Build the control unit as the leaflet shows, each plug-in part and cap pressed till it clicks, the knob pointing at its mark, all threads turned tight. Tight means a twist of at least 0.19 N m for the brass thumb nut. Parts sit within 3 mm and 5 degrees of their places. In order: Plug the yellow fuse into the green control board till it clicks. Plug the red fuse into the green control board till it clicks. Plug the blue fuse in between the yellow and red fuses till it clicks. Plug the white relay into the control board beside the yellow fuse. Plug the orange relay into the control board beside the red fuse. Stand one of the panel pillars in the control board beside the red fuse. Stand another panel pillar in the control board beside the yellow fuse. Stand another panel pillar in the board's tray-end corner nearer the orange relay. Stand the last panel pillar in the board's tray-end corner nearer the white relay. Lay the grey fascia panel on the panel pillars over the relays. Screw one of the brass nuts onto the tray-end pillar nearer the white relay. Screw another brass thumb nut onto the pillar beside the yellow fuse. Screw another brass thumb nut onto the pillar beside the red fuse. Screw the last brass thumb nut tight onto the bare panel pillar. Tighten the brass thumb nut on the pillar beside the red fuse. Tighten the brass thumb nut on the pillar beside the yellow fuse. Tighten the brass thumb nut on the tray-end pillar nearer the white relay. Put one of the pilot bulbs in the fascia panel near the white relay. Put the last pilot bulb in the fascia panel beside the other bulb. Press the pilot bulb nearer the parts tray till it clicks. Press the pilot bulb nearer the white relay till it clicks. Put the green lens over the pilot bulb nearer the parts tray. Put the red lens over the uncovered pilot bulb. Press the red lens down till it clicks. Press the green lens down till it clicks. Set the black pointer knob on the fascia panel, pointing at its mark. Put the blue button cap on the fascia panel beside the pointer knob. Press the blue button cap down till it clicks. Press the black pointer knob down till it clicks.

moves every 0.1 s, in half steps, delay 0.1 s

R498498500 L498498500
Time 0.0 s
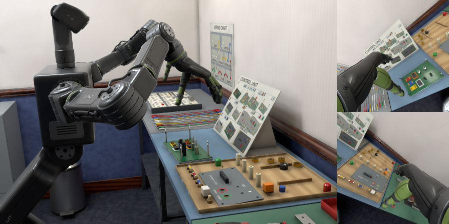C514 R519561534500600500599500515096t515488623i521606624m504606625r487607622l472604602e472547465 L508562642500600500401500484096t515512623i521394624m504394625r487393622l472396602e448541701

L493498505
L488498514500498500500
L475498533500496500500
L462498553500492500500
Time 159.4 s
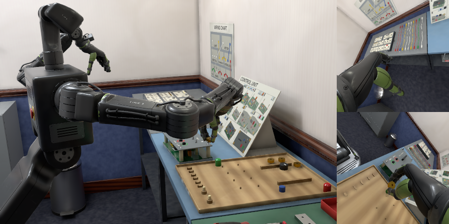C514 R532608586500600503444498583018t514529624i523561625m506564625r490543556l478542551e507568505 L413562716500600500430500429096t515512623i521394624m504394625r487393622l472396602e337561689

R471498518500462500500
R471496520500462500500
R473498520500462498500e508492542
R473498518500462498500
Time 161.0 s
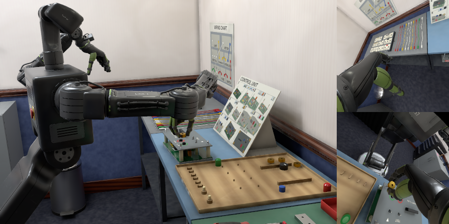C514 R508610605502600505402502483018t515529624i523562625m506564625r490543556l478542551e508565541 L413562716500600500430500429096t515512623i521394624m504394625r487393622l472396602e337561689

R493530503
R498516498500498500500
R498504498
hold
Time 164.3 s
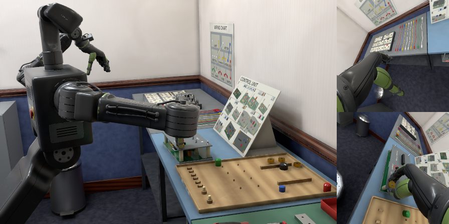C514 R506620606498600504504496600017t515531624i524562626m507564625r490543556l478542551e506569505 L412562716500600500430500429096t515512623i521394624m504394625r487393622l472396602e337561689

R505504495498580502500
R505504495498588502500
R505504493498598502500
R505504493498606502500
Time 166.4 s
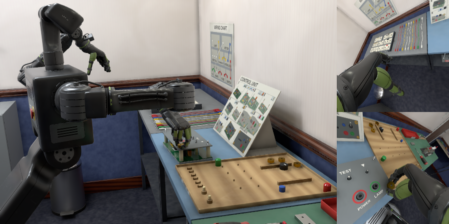C514 R507621606499600506571505430021t517526624i524561625m507562624r490543556l478542551e507562548 L413562716500600500430500429096t515512623i521394624m504394625r487393622l472396602e337561690

Rt499495499i500510500m500507500r500500503l500499503
Rt498496500m500506501r500499504
Rt499499500i500505500r500498507l501498506
Rt499501500l500499503
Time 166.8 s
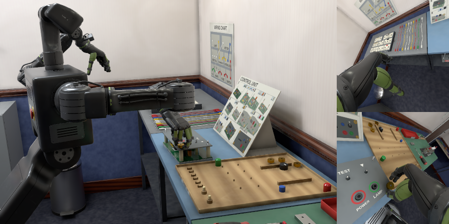C514 R507621606499600505571505430033t516521624i524570625m507569625r490542558l478541553e507562548 L413562716500600500430500429096t515512623i521394624m504394625r487393622l472396602e337561690

R498496502496488497500t500502500m500501500r499500504e499478508
R497496506493472495500r500500502l500500502e496454516
R497496506493456495500r500500502e497442506
R498496500496442497500
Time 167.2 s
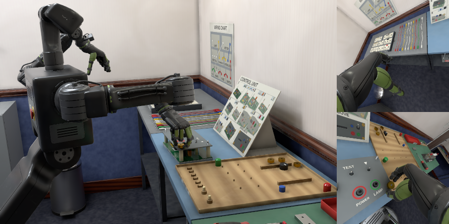C514 R507620607501600502580501440033t515522624i524571625m507570625r490541564l478540557e506558550 L413562716500600500430500429096t515512623i521394624m504394625r487393622l472396602e337561690

R499500496500422500500r500499502l500500502
R501500496500404502500e515472429
R501500496500394502500l501500501e513484417
R499498496500392500500
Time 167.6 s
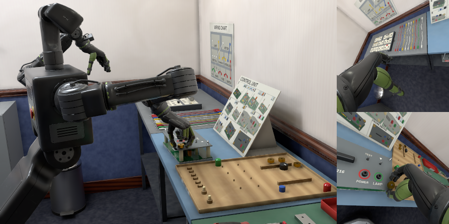C514 R506620607501600501600499499033t515522624i524571625m507571625r490540566l478539559e508550541 L413562716500600500430500429096t515512623i521394624m504394625r487393622l472396602e337561689

R499498496500392500500
R498498498500392500500e496486408
R500500498500398500500
R498500498500406502500
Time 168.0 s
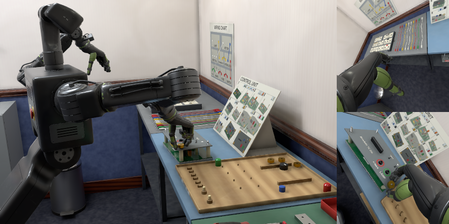C514 R506620607501600500570499571033t515522624i524571625m507571625r490540566l479540559e509548520 L413562716500600500430500429096t515512623i521394624m504394625r487393622l472396602e337561689

R500498498500416502500
R502498498500432502500e494468489
R502498498500444502500
R502498498500448500500e500498502
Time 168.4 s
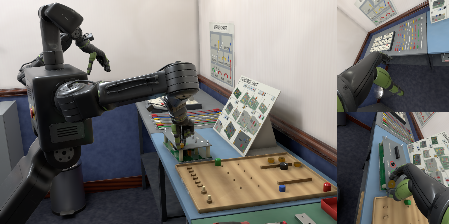C514 R506620606501600500520500598033t515522624i524571625m507571625r490540566l479540559e507543512 L413562716500600500430500429096t515512623i521394624m504394625r487393622l472396602e337561689

R500500498500448500500e505540493
R498498498500442500500e508570487
R498498498500436502500e509584497
R498498498502434502500e505584509
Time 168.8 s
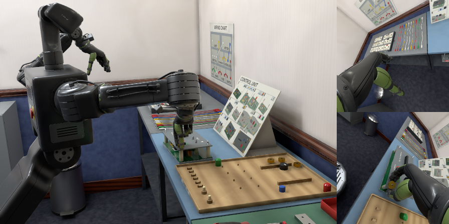C514 R506620606502600500480500598033t515522624i524571625m507571625r490540566l479540559e508549511 L413562716500600500430500429096t515512623i521394624m504394625r487393622l472396602e337561689

R500498498502420500500e505576533
R500500498500402500500
R500496498500392500500
R500498498500390500500e501508597
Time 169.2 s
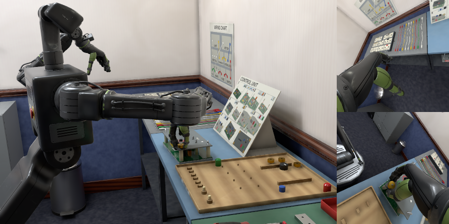C514 R506620606501600501426500567033t515522624i524571625m507571625r490540566l479540559e509565517 L413562716500600500430500429096t515512623i521394624m504394625r487393622l472396602e337561689

R500498498500404500500
R502496498498422498500
R501496496498450498500
hold
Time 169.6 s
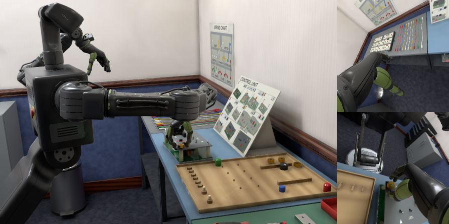C514 R506620607501600501400501509033t515522624i524571625m507571625r490540566l479540559e509566536 L413562716500600500430500429096t515512623i521394624m504394625r487393622l472396602e337561689

hold
R500498498500500500500t500502500i500498500m500498500
Rt500508500i500492500m500492500
Rt500505500i500498500m500498500r500500499
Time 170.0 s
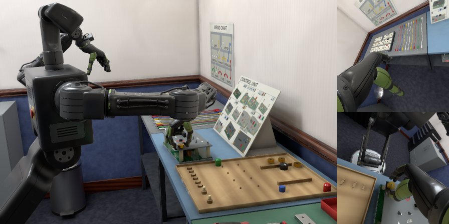C514 R507620606501600501400501505031t516523624i524570625m507570625r490540566l479540559e509566538 L413562716500600500430500429096t515512623i521394624m504394625r487393622l472396602e337561689

R500500498t499504500i500495500m500495500r500501500
Rt499499500i500495500m500495500
Ri500496500m500495500
Rt500501500i499500500m500499500
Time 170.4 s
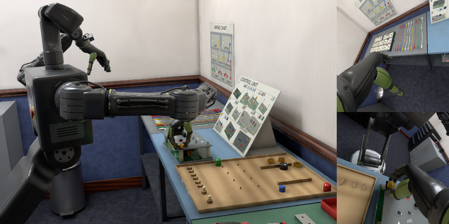C514 R507620606501600501400501505022t515527624i524563625m507564626r490541566l479540559e509566538 L413562716500600500430500429096t515512623i521394624m504394625r487393622l472396602e337561689

Rt501508498i499499499m499498498r500500499
Rt501510498i499497499m499497498r500500497l500500497
R498498498500518498500t500507498i500498499
R498498498500542498500t500508498i500496499m500495498r500500497e506498462
R499498496502568500500t500509498i500496499r500500497l501500498
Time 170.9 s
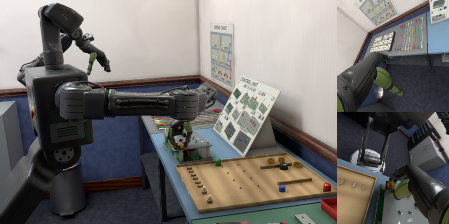C514 R507620606502600501400502510019t515529624i523563625m506563625r490541564l479540557e509566537 L413562716500600500430499429096t515512623i521394624m504394625r487393622l472396602e337561689

R498498498502590500500t501511498i499495499m500494498l501501498e505494416
R498500498500600500500t502511497r500500497l500501498
R498500498500602500500t502513497m500493498r500500497l500500498
R498500498502596500500t502514496i499494498m500492497l500500498e493474426
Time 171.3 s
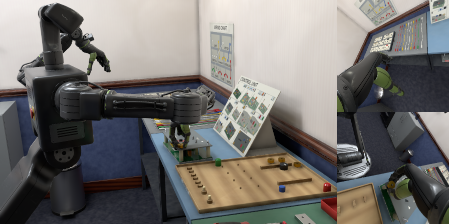C514 R507620606502600500424501565018t514529624i523562625m506563625r491541561l479540554e510565521 L413562716500600500430500429096t515512623i521394624m504394625r487393622l472396602e337561689

R498500498502584498500t502515496m500491497r499501497l500501498e494456446
R498500498502576498500l500501498
R498500498500570500500t503515496i499494498
R501500496500566500500r500501499l500501499e497456493
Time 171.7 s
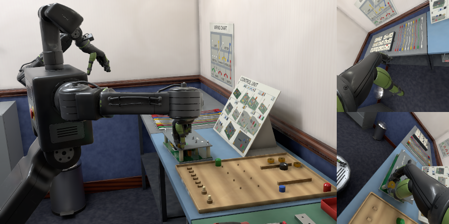C514 R506620607502600501478500598018t514530624i523561625m507563625r490541557l479541552e508558509 L413562716500600500430500429096t515512623i521394624m504394625r487393622l472396602e337561689

R501500496500564500500
R501500496500568500500
R500500498500574500500i499493498r500501499
R500500498500578498500
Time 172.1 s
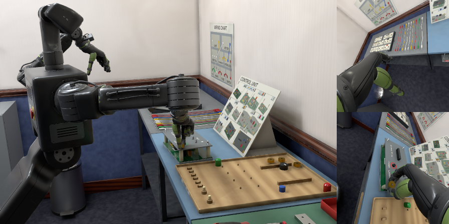C514 R506620607501600501525499597017t514530624i523562625m507564625r490542557l478542551e508552509 L413562716500600500430500429096t515512623i521394624m504394625r487393622l472396602e337561689

R500498498500588498500e509518550
R500498498500598500500 Le496498497
R502498498500604498500
R502498498500604498500
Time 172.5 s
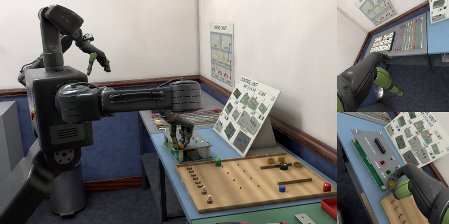C514 R506620607500600501578499563017t515531624i524562625m507564625r490543556l478542551e510555518 L413562716500600500430500429096t515512623i521394624m504394625r487393622l472396602e338562690

R502496498500604498500e497520601
R500496498498604500500e491506602
R500496498498604500500e483470601 Le498500500
R500496498500600498500t502512496i499494498m499492497e479458588
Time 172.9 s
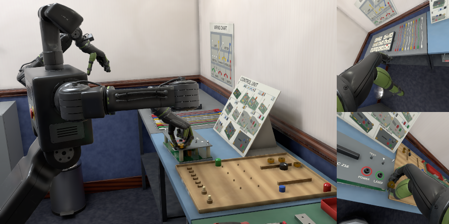C514 R506620607500600502600500491017t515530624i524562625m507563625r490543556l478542551e509559538 L413562716500600500430500429096t515512623i521394624m504394625r487393622l472396602e337561689

R501494496500586498500t502510497i499495498m499493497e480468566
R501494496500566500500t502512496e483482548
R500494498500538500500t502511497
Rt501510497i499496499m500494497
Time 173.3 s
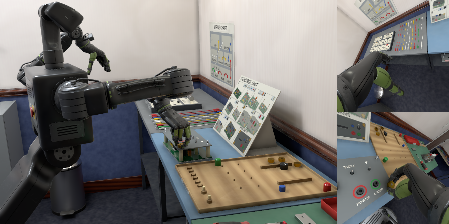C514 R506621607501600501575500434018t515529624i523562625m506563625r490543556l478542551e505552552 L413562716500600500430499429096t515512623i521394624m504394625r487393622l472396602e337561689

hold
Rt502512497i499495499
Rt501510498i499496499m500495498
Rt500503499i500499499m500498499
Rt500499500i500501500m500501500
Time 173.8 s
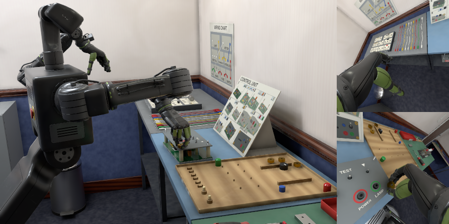C514 R507620607501600501571500430018t515529624i523562625m506563625r490543556l478542551e505552554 L413562716500600500430500429096t515512623i521394624m504394625r487393622l472396602e337561689

Rt500497500i500503500m500503500
Rt500495500i500505500m500505500
Rt500494500i500507500m500507500r500500503l501498503
R499500496t500496500m500505500r500499504l500499503
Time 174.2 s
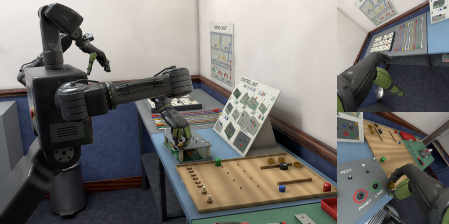C514 R507620607501600501571500430026t515525624i523566625m506567625r490543556l478542551e505552554 L413562716500600500430500429096t515512623i521394624m504394625r487393622l472396602e337561689

Rr500498507l501498505
R498500498500498500500r500499504l500499503
R498500498500484500500r500501503
R498500498500468500500r500500502l500500502
